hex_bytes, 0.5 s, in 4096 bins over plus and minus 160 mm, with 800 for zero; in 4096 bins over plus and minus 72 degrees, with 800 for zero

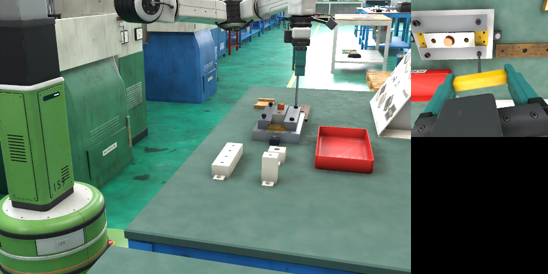R 276 222 1324, 0 100 0, 11 0 99, 83. Base. Camera 398, 0 31 95, 100 1 0

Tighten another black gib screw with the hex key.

8037FD7947FF7FF740394800800800
